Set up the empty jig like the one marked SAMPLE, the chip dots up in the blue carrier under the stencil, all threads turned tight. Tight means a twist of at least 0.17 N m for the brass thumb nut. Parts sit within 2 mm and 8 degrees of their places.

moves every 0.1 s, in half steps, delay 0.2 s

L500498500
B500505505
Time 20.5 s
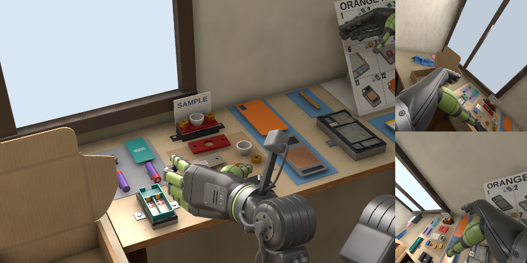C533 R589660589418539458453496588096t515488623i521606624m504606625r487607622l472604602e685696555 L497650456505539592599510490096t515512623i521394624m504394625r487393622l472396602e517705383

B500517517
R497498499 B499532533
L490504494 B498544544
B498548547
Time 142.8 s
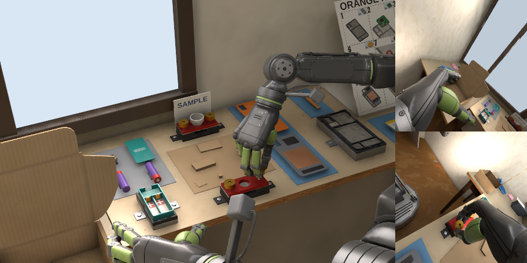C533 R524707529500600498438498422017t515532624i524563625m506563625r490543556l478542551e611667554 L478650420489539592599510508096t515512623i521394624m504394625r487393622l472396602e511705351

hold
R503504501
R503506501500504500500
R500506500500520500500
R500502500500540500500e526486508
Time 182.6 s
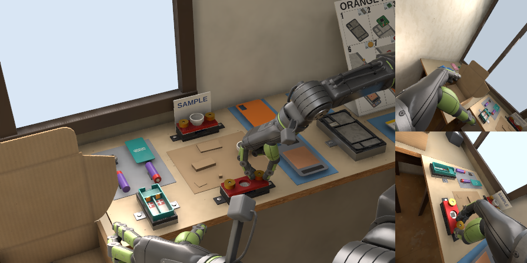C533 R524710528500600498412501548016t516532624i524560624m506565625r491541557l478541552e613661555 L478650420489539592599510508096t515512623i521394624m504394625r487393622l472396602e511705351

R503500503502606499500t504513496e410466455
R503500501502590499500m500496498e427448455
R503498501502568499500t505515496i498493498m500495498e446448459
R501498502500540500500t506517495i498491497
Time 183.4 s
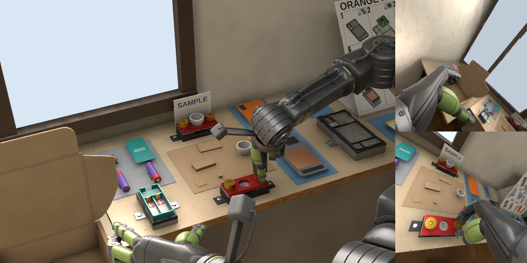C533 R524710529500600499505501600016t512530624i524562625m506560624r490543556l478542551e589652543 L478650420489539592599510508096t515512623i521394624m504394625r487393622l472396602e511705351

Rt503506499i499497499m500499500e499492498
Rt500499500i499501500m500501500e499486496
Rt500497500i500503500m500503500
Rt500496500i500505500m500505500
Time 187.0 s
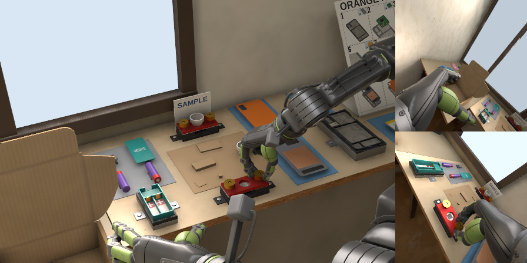C533 R523710529499600498421500561017t515528624i524559625m506561625r490541564l479540558e610650553 L478650420489539592599510508096t515512623i521394624m504394625r487393622l472396602e511705351

R503500501500544500500t503522493i498489496m500488495r500500497l500500498e463490485
R503500503500558500500t504525491i498488495m500486493r500500497l500500498
R503498503500564500500t506527490i498487495m499484492l500501498
R503498503500566500500r500501497l500501498
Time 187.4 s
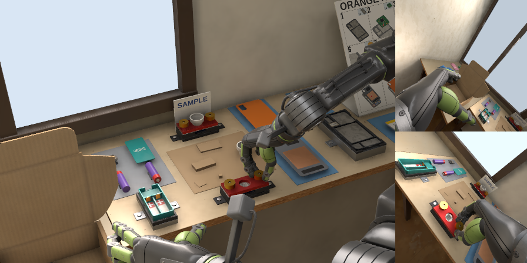C533 R523710528499600498435501576016t512529624i523558625m506561626r490540561l479540555e605650551 L478650420489539592599510508096t515512623i521394624m504394625r487393622l472396602e511705351

R506498504499566498500i498490496m498482491l500501498e448498471
R508498504499564498500t507526490r500501498l500501498
R506498504500554500500
R506498504500538500500
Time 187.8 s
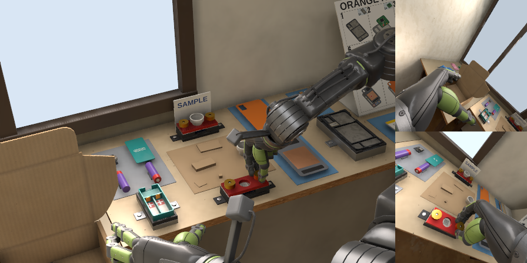C533 R523710528499600498482502598014t511530624i525556624m505562626r490541557l478541552e592650544 L478650420489539591599510508096t515512623i521394624m504394625r487393622l472396602e511705351

R507498502500522500500t510526490r500501499
R507498502
hold
hold
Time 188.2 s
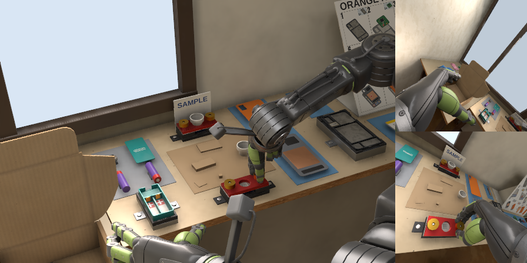C533 R523710529498600498505502600014t511530623i525556624m505562626r490542556l478542551e589651542 L478650420489539591599510508096t515512623i521394624m504394625r487393622l472396602e511705351

Rt506514496i498496498m500490496
Rt499500500i500499500m500499500
Rt500498500i500502500m500502500
Rt500496500i500503500m500504500
Rt502493500i500512500m500509500r500499502l500499501
Rt503493500i500513500m501507499r500497503l501498505
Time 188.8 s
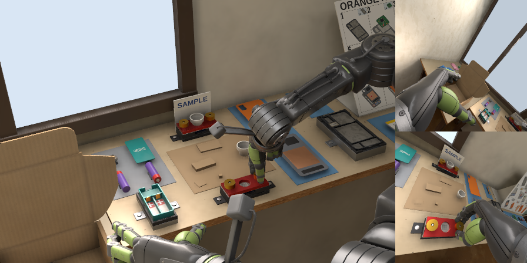C533 R523710529498600498506502600019t510527624i526558625m505563626r490542556l478542551e589651542 L478650420489539592599510508096t515512623i521394624m504394625r487393622l472396602e511705351

Rt503497500i498510500r500499506l500499503
Rt502501500i498503500r500499504l501498503
R500492500500498500500t502502501r500500503l501498503
R498482501500496500500r500500502
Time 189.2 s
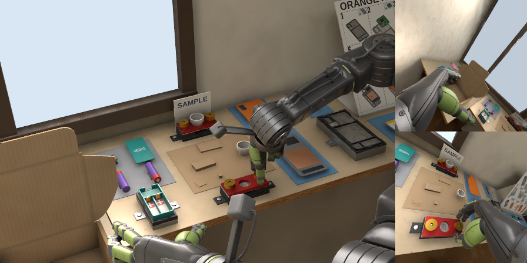C533 R524710529498600498506502600035t513521624i524571625m506571625r490540561l478540555e589651542 L478650420489539592599510508096t515512623i521394624m504394625r487393622l472396602e511705351

R493478498500490500500r500500502l500500502
R488484496500480500500r500500502
R485490494500470500500r500500502l500500501
R483494493500466500500l500500501e507488502
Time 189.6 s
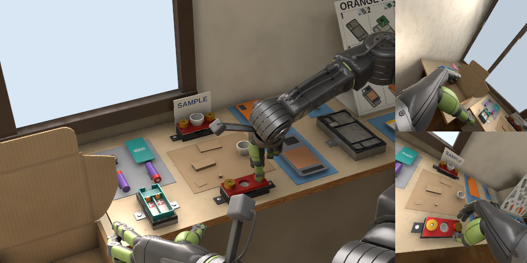C533 R522707528499600498500502600033t515523625i524571625m506571625r490540564l479539558e589649542 L478650420489539592599510508096t515512623i521394624m504394625r487393622l472396602e511705351

R480494492500466500500r500500501l500500501
R480496492500464500500
R480496492500464500500
R480498492501466502500
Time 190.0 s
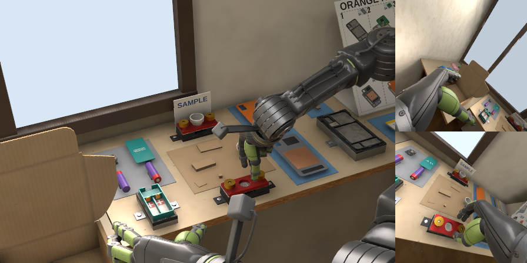C533 R518706526499600498475501597033t515523625i524571625m506571625r490540566l478539559e591647543 L478650420489539592599510508096t515512623i521394624m504394625r487393622l472396602e511705351

R480498492499464503500
R480500492498464501500
R480500492500464500500
R478500493500464500500
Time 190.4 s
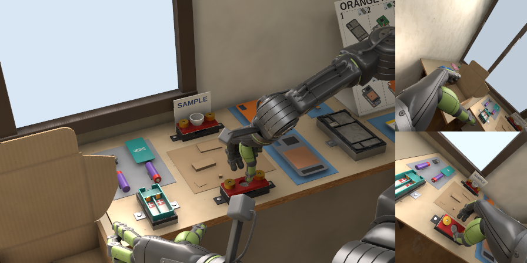C533 R514706525499600498453501588033t515523625i524571625m506571625r490540566l478539559e592648544 L478650420489539592599510508096t515512623i521394624m504394625r487393622l472396602e511705351

R480500492500466500500e505498502
R483500493500470500500
R485502494501474502500
R490508497499480503500
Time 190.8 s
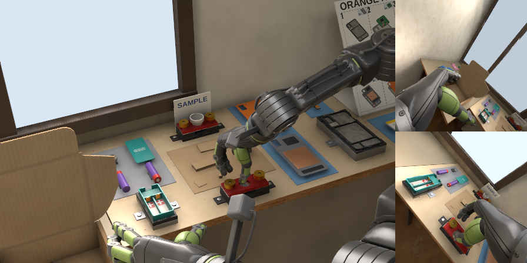C533 R509706523500600498430501571033t515523625i524571625m506571625r490540566l478539559e593649545 L478650420489539592599510508096t515512623i521394624m504394625r487393622l472396602e511705351

R495514498498488501500
R499518498
R502516499
hold
